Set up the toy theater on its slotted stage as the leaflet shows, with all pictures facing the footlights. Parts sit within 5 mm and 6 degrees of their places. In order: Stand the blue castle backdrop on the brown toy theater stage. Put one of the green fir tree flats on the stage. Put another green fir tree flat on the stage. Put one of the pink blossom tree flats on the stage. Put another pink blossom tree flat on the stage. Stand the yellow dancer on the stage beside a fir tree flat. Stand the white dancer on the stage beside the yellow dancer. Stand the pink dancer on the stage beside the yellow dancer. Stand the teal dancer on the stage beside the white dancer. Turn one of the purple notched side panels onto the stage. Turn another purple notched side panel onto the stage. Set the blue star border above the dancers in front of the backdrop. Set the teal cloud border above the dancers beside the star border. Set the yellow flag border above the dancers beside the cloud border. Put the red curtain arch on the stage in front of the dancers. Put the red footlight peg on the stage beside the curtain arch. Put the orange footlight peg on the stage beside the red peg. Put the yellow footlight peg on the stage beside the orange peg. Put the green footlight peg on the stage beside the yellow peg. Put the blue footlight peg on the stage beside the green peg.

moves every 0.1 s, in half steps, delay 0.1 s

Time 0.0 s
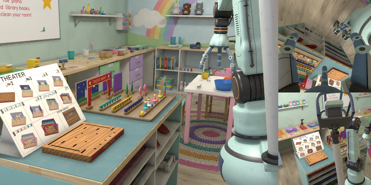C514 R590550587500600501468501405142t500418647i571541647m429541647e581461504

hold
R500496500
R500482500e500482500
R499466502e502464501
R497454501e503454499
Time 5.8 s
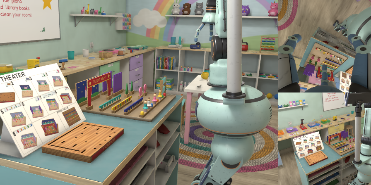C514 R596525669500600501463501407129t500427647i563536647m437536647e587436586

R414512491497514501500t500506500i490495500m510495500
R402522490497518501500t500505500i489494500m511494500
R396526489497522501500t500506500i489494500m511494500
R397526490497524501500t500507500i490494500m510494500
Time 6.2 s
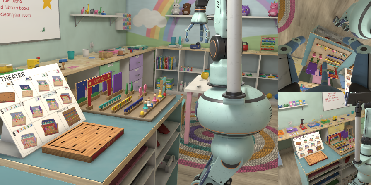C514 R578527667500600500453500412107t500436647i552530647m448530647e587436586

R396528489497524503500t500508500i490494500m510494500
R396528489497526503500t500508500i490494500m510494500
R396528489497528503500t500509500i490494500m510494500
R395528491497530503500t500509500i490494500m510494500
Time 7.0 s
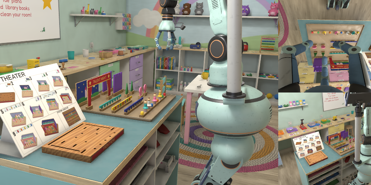C514 R532538662498600495422495438054t500458647i528516647m472516647e577439600

R397528492497532503500t500512500i495497500m505497500
R395528491497534503500t500506500i499499500m501499500
R395528491496534505500t500505498i490494496m510494496
R395528491496532505500t500504500i499499500m501499500
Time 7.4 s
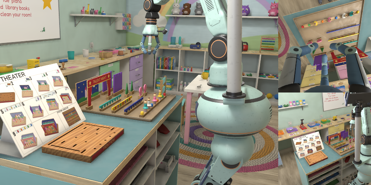C514 R509544659496600493409493459035t500472647i522512647m478512647e565444607

R393530490497532503500t500506498i493496497m507496497
R393530490497532503500t500511496i488494494m512494494
R395528491497532503500t500500501i500501500m500501500
R395528491497532503500i507504503m493504503
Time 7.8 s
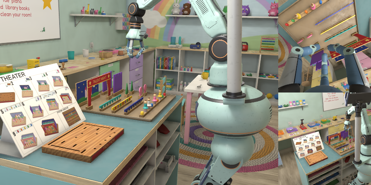C514 R486550657493599492402491482018t500479644i513508643m487508643e552452613

R393528490498532504500t500495503
R395528491498530504500
R395528491497526503500i502501501m498501501
R395530491497526503500
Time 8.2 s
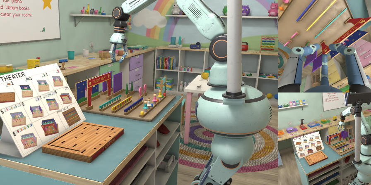C514 R463556654490599491401490506029t500476647i519511646m481511646e538464616

R396530494498524504500
R397532492498522504500
R405536493499520502500
R417542494499518502500
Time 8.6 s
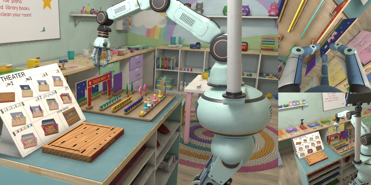C514 R440562652487599491403490524031t500476647i520512647m480512647e523482618

R439546495498514504500
R460548498498510504500
R478542501
R491534500500502500500
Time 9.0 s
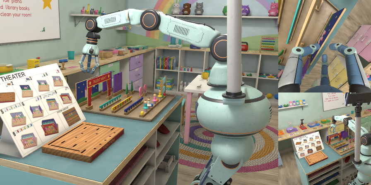C514 R426572651486599491407489534031t500476647i520512647m480512647e513503619

R497518501
hold
hold
R500500500
R500504500t500505500i496498500m504498500
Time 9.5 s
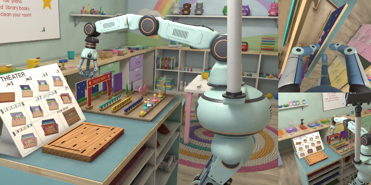C514 R425576651486599492407489535031t500476647i520512647m480512647e512507619

R503526499499500502500
R503548499t500505500i496498500m504498500
R503556499t500505500i496497500m504497500
R500556500t500505500i496497500m504497500
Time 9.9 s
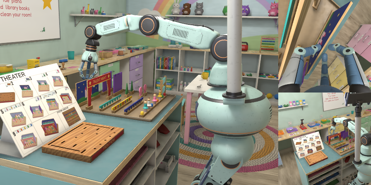C514 R425582651485598491407489535022t500481647i517510647m483510647e512507620

R500546500t500505500i496497500m505497500
R500534500t500505500i495498500m505498500
R500518500t500505500i495498500m505498500
Rt500500499i495497500m505497500
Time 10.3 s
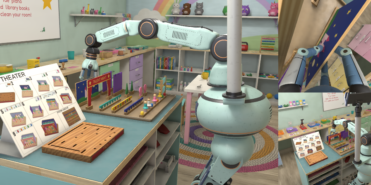C514 R425592651485598491407489535011t500487647i512507647m488507647e512512620

Rt500499499i495496499m500499499
Ri494496499
Rt500502499i498498499m502498499
Rt500511495i489493492m513492493
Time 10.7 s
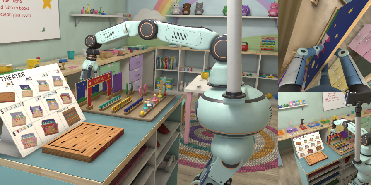C514 R425593651485598491407489535007t500486647i507505647m490506646e511512620

Rt500519490i480487484m523487485
R500496500t500524485i474484477m527484478
R500482500t500523486
R500464500
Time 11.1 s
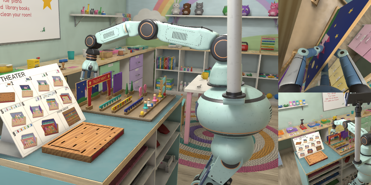C514 R425593651485598491407489535001t500488646i505504646m495504645e511512620

R500444500
R500428500
R501410498
R503400497
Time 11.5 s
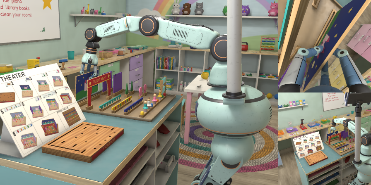C514 R425581651485598491407489535001t500488646i505504645m495504645e513507620

R506396492
R511402481
R512410457
R514428434499502497500
